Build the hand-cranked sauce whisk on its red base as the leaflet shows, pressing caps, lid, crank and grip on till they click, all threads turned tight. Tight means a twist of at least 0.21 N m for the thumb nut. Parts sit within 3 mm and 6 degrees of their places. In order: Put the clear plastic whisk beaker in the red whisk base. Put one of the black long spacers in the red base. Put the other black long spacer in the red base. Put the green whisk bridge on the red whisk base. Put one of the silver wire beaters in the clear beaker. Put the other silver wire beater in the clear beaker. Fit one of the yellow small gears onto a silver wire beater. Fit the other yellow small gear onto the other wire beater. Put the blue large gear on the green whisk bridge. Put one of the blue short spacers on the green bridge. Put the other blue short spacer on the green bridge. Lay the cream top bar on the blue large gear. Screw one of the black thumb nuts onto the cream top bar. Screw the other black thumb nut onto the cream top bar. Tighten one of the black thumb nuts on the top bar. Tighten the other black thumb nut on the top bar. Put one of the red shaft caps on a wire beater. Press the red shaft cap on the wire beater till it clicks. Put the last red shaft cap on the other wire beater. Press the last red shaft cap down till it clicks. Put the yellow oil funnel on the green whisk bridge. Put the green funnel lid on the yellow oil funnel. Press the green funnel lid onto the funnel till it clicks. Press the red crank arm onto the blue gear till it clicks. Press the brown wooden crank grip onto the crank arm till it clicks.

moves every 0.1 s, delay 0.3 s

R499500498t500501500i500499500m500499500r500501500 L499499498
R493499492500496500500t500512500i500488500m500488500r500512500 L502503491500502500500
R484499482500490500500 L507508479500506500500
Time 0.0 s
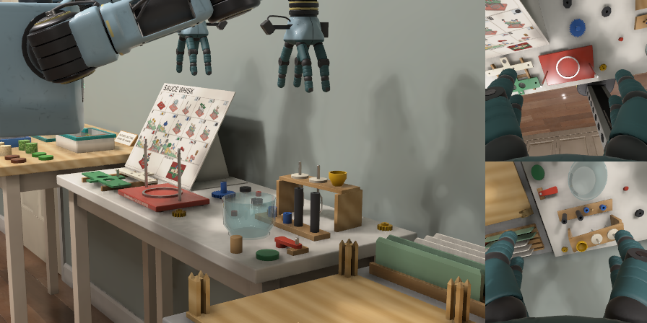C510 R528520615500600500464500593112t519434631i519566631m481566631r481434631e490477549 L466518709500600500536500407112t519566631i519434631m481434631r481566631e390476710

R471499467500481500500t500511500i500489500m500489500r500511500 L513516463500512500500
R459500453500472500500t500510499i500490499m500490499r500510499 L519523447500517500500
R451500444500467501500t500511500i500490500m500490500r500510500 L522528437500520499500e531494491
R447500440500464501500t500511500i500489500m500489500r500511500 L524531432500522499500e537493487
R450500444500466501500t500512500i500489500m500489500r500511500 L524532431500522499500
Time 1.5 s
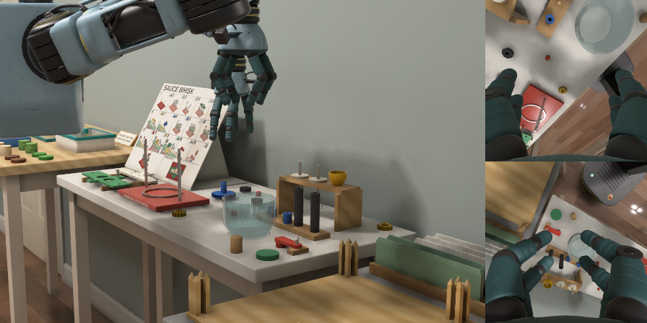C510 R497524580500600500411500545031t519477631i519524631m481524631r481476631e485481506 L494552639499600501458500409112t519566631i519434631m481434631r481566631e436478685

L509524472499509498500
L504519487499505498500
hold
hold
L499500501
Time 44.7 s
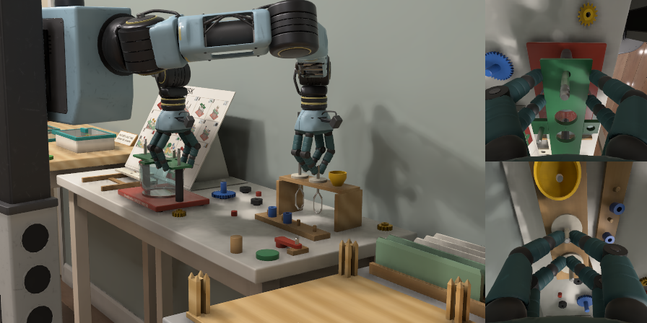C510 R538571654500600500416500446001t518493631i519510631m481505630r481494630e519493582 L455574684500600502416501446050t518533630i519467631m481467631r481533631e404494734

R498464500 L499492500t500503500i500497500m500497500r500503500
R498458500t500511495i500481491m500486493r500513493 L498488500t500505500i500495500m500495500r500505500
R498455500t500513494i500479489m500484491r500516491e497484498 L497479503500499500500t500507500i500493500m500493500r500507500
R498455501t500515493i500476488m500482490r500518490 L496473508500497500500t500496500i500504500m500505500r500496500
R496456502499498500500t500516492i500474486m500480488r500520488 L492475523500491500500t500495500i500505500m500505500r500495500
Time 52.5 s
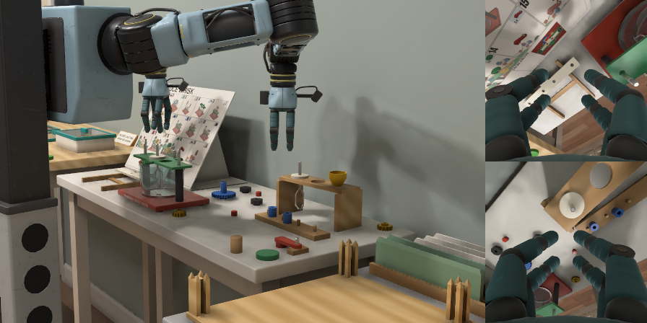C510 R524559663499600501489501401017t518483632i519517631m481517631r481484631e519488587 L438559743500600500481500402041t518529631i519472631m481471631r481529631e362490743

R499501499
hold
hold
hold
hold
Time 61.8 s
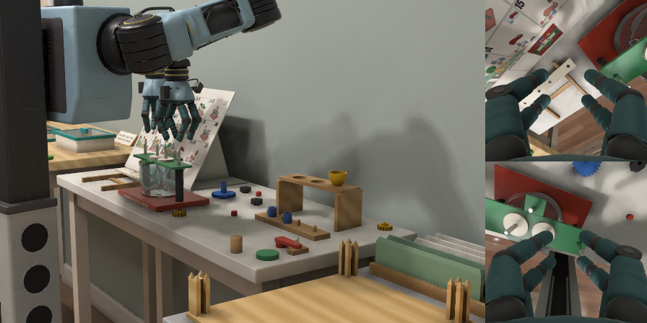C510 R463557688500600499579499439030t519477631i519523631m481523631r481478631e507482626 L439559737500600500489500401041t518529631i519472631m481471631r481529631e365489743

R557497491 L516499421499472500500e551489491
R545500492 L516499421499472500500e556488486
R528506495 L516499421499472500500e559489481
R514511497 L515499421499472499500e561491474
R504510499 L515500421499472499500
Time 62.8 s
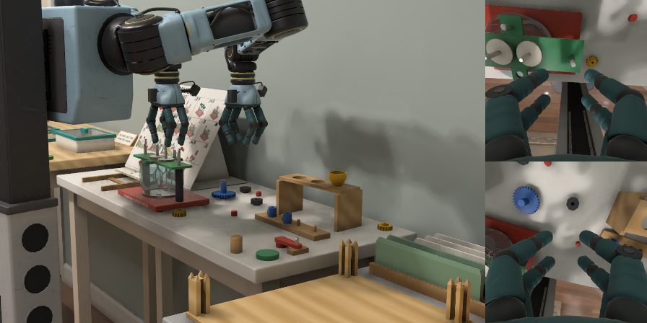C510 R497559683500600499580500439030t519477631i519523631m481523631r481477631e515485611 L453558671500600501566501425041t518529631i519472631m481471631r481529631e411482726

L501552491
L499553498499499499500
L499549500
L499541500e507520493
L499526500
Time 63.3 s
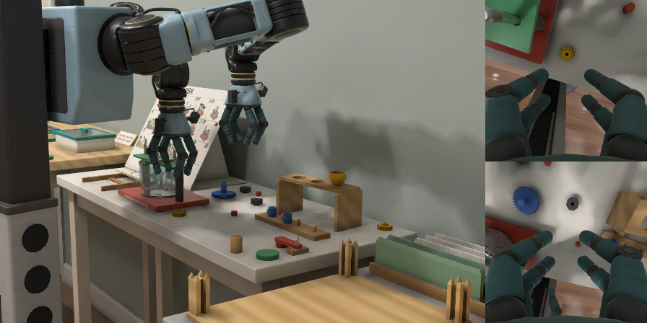C510 R497559683500600500580500439030t519477631i519523631m481523631r481477631e515485611 L456577657499600501579501439041t518529631i519472631m481471631r481529631e423493717

hold
hold
hold
hold
hold
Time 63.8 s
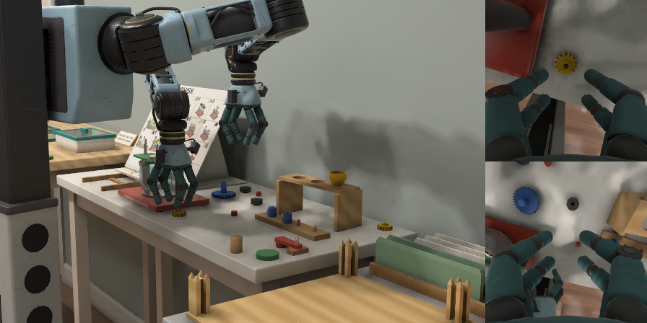C510 R497559682500600500580500439030t519477631i519523631m481523631r481477631e516485611 L456591657499600500580501439041t518529631i519471631m481471631r481529631e425498715

hold
R498500501 L498500501
hold
hold
R498499500
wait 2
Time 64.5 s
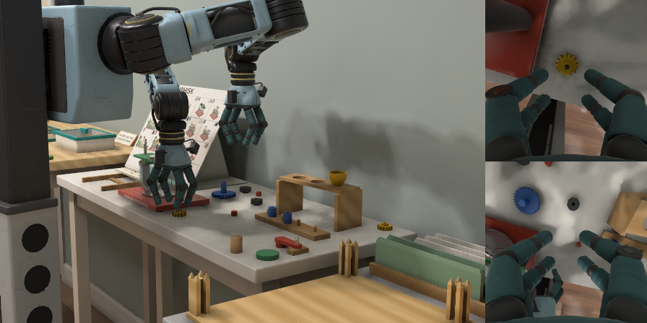C510 R497559683500600500580500439030t519477631i519523631m481523631r481477631e515485611 L456591657500600500580500439041t518529631i519471631m481471631r481529631e425498715

L500508500
L500516500
L500520500
L500518500500500499500t500493500i500506500m500506500r500494500
L499512500t500487500i500512500m500512500r500488500
Lt500493500i500506500m500507500r500493500
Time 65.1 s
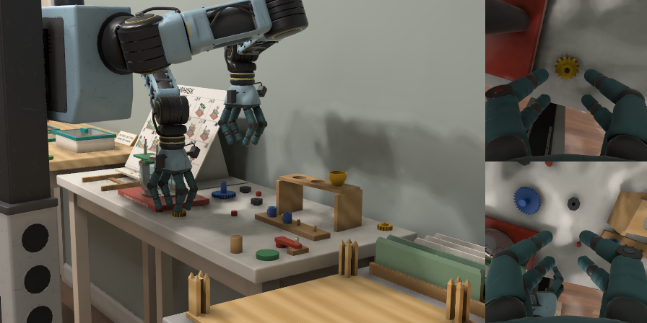C510 R497559683500600500580500439030t519477631i519523631m481523631r481477631e515485611 L457595657499600500580501439041t518529631i519471631m481471631r481529631e425501714

L498502500t500495498i500507498m500507498r500493498
L498501500t500494498i500508498m500507498r500493498
L498498500i500508498
L499491500r500495499
L499474500t500496499
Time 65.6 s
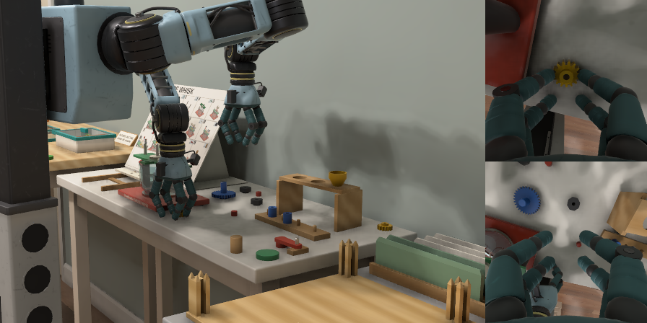C510 R497559683500600500580500439030t519477631i519523631m481523631r481477631e515485611 L457598657500600500579500439025t518521631i519479631m481481630r481519631e426502714

L499456500
L499440500
L499434500
L498442501
L497456503500502501500
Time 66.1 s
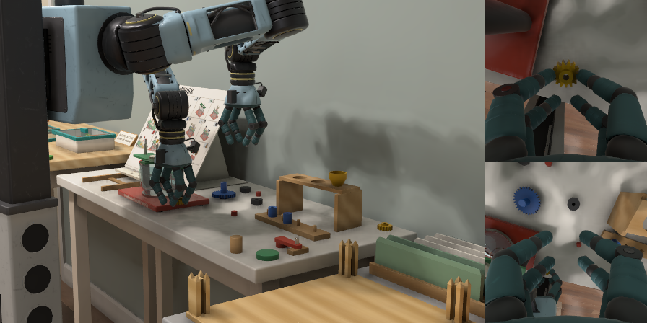C510 R497559683500600500580500439030t519477631i519523631m481523631r481477631e515485611 L457585657501600500580500439023t518520631i519480631m481486629r481514629e424495716

L494471509500508501500
L492478516500516500500
L487475526500526500500
L483468536500535500500
L477471550500543501500
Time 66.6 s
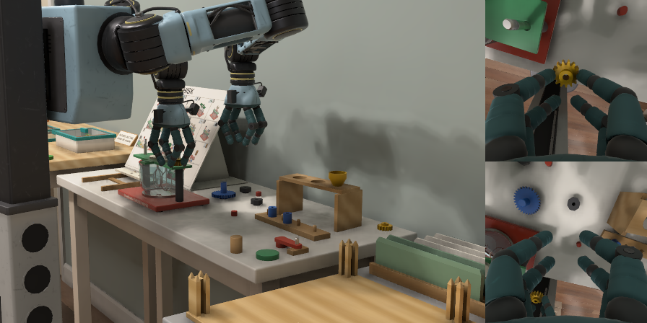C510 R497559683500600500580500439030t519477631i519523631m481523631r481477631e515485611 L455566660500600500574500433023t518520631i519480631m481486629r481514629e418485721

L472479561500548501500
L468487568500550501500
L467491571500550500500e423505530
L468494569501548500500
L470495562501544501500
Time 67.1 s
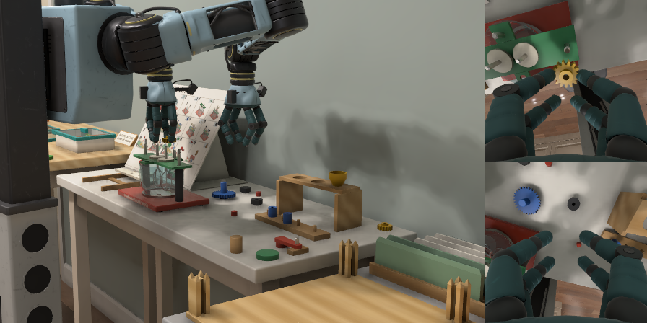C510 R497559683500600500580500439030t519477631i519523631m481523631r481477631e515485611 L446555682501600499519499402023t518520631i519480631m481486629r481514629e394483737

L477500547501534501500
L485506531501523501500
L493513516501512501500
L497516506
L499512501
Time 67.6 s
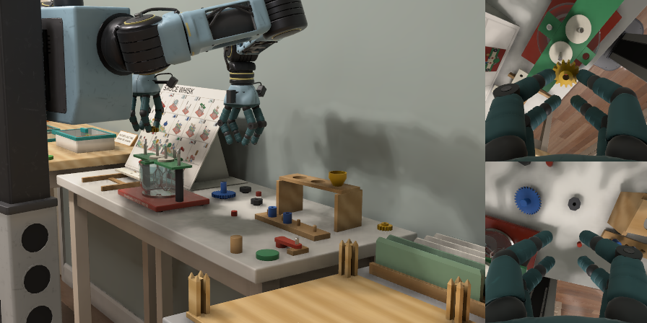C510 R497559683500600500580500439030t519477631i519523631m481523631r481477631e515485611 L434554707501600499460499408023t518520631i519480631m481486629r481514629e367487743

hold
hold
hold
hold
hold
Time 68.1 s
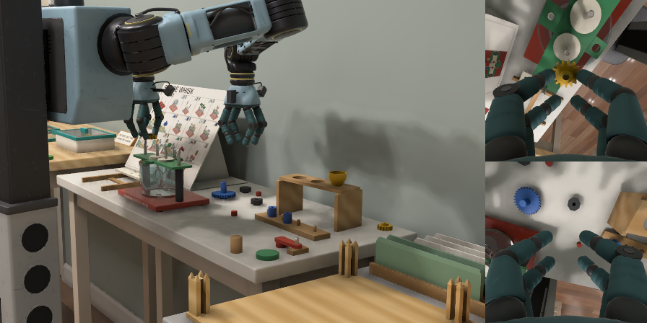C510 R497559683500600500580500439030t519477631i519523631m481523631r481477631e515485611 L433559709500600499456499410023t518520631i519480631m481486629r481514629e367489743

L500500498
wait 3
L506500495501500499500
L513502492502501498500
L514504491502501498500
L510506493502500498500
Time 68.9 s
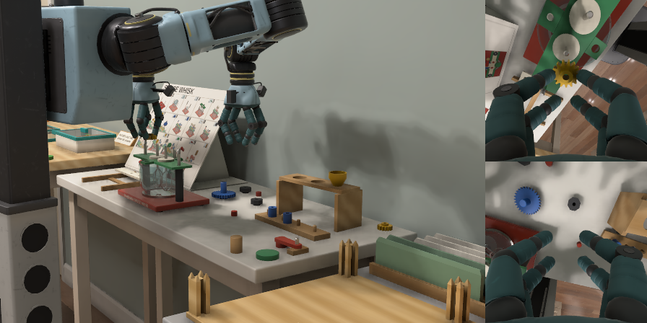C510 R497559683500600500580500439030t519477631i519523631m481523631r481477631e515485611 L433559708500600499456499410023t518520631i519480631m481486629r481514629e368489743

L504508496
L500509498
L499507499
hold
hold
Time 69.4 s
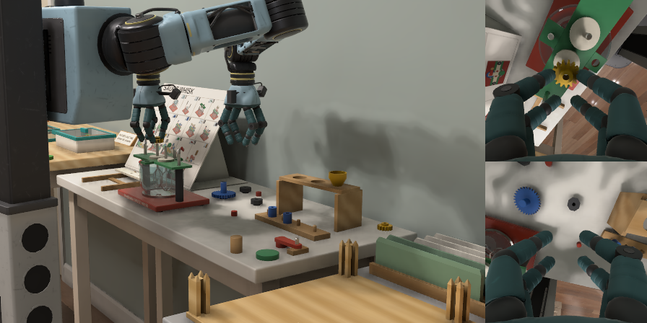C510 R497559683500600500580500439030t519477631i519523631m481523631r481477631e515485611 L438562706502600502456503410023t518520631i519480631m481486629r481514629e373490743

hold
L499509499
L499517500
L499519500
L500514499e505503500
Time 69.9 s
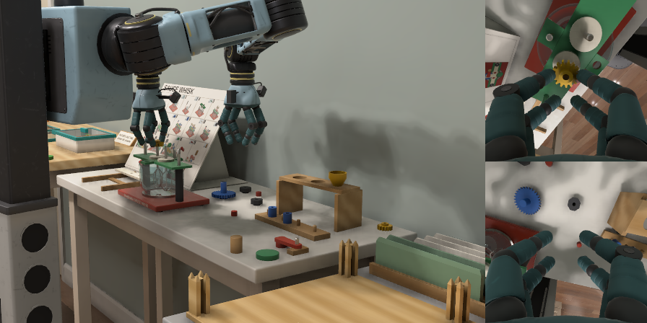C510 R497559683500600500580500439030t519477631i519523631m481523631r481477631e515485611 L438563706502600502456503410023t518520631i519480631m481486629r481514629e373490743

L500508499
hold
hold
L499499499
hold
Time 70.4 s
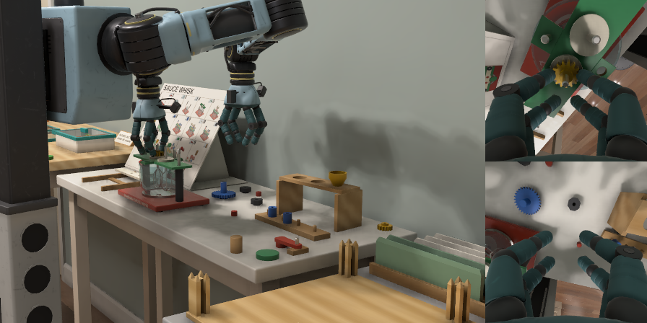C510 R497559683500600500580500439030t519477631i519523631m481523631r481477631e515485611 L438570706502600502456503410023t518520631i519480631m481486629r481514629e375492743

R501500498500501500500 Lt500498500i500506498
R510500491500507500500 L499498499t500499500i500502499
R521501482500514500500 L499496499t500501500i500499500m500499500r500501500
R536502471500524500500 L500492499t500503499i500496500m500496500r500504500
R547504462500531500500 L500487499t500505499i500495500m500494500r500506500
R555505456500536500500 L500479500t500509500i500491500m500488501r500512501
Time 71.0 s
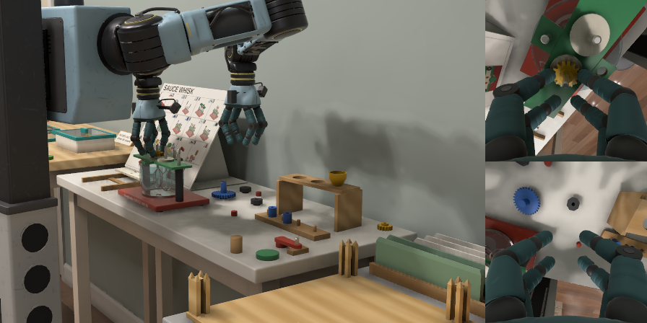C510 R499559682500600500577500436030t519477631i519523631m481523631r481477631e516485608 L438569706502600502456503410024t518520631i519480631m481486629r481514629e375492743

R558505454500538500500e503505456 L499473502t500501501i500501500m500496502r500504502
R559505454499540499500 L499475513t500495500i500508499m500504500r500496500
R559505454499540499500 L499481526500501501500t500496500i500505500m500502501r500499501
R559504454499540499500 L499488543i500501500m500501500r500499500
R559505454499539500500 L499492555499500501500t500496499i500505499m500505499r500496499
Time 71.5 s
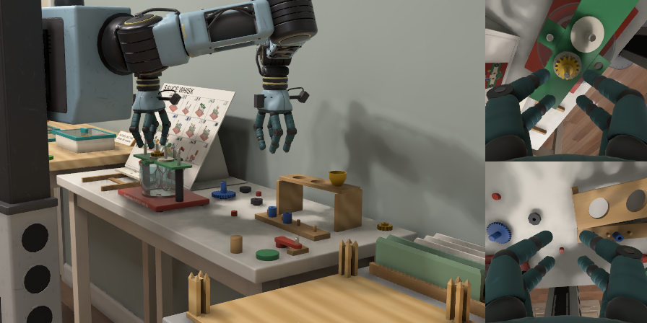C510 R521561665499600501536501407030t519477631i519523631m481523631r481477631e519488588 L438561707502600502456503410036t518526631i519474631m481478631r481522631e371489743

R559505454499539500500 L499493563t500498500i500500501m500498500r500501500
R558505454499539499500e497505485 L499494564499500501500i500500501e487502500
R555505456499538499500 L499495556i500498501r500503501e494499499
R551507460499535499500 L499498545i500499500
R540516468499529499500 L499505528
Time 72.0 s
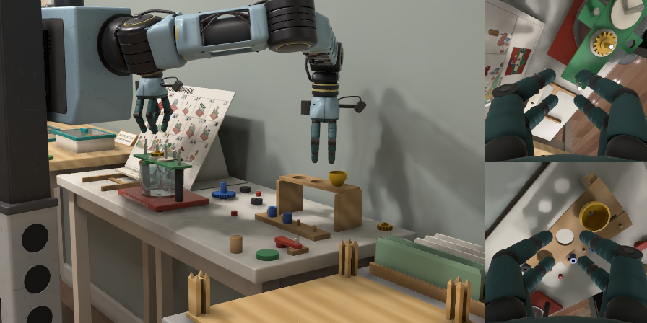C510 R548564645499600501476500403030t519477631i519523631m481523631r481477631e518492575 L438556728501600500456501410024t518521631i519480631m481482630r481518630e362490743

R529527477499523499500 L499511515
R516539487500514499500 L499511505
R506545495
R501544499
R499537500e503511514
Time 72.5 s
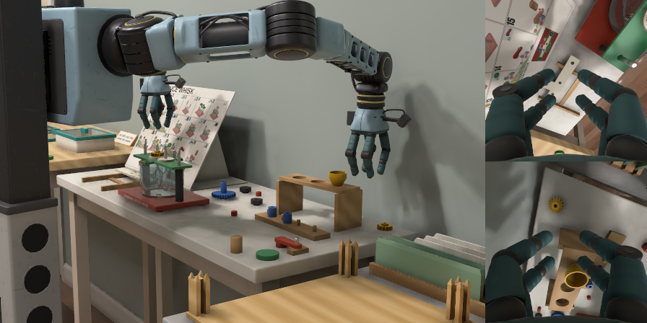C510 R567571630499600500435499424030t519477631i519523631m481523631r481477631e518496576 L438558743501600500456500410026t518521631i519479631m481479631r481521631e362491743

R499523500
R498510500
R498502500500500499500
hold
hold
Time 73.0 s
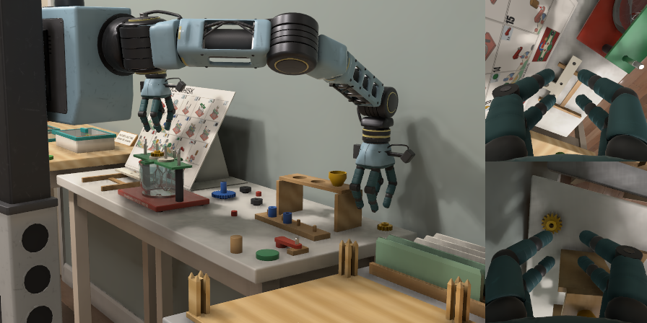C510 R568587629499600500433500426030t519477631i519523631m481523631r481477631e519500580 L438559744501600500455500410026t518521631i519479631m481479631r481521631e362491743

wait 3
L498500500
hold
hold
L499499500
hold
hold
R499508499
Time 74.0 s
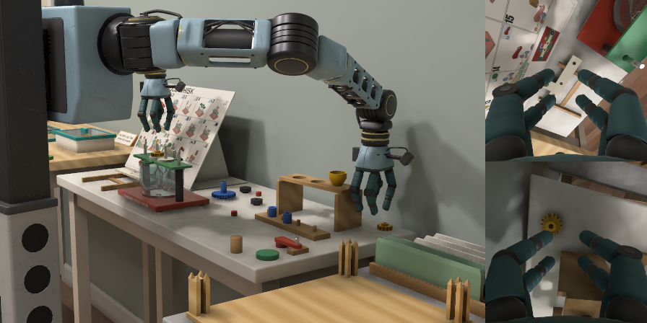C510 R568588630500600500433500426030t519477631i519523631m481523631r481477631e519500580 L438559744501600500455500410026t518521631i519479631m481479631r481521631e362491743

R498515499
R498518500
R499514500
R499510500
R499508498
R497505495
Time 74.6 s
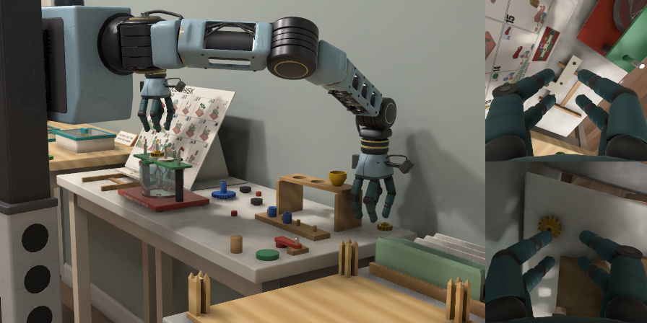C510 R568593630500600500433500426030t519477631i519523631m481523631r481477631e519502582 L438559744501600500455500410026t518521631i519479631m481479631r481521631e362491743

R495503490
R494503487
R494503485e497504486
R494502484
R494502483499500501500
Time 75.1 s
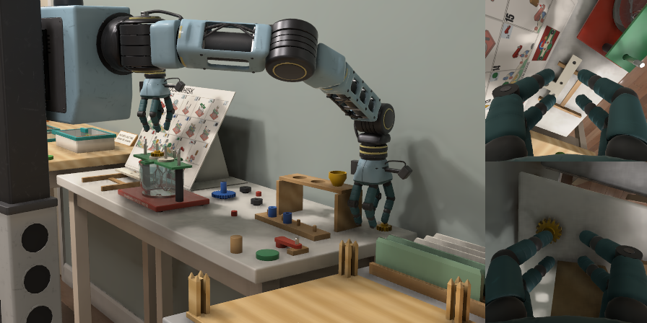C510 R567595628501600501433501426031t519477631i519523631m481523631r481477631e519503580 L437559744501600500455500410026t518521631i519479631m481479631r481521631e362491743

R494502484t500501501
R494502485
R495503489
R497502493
R498497497
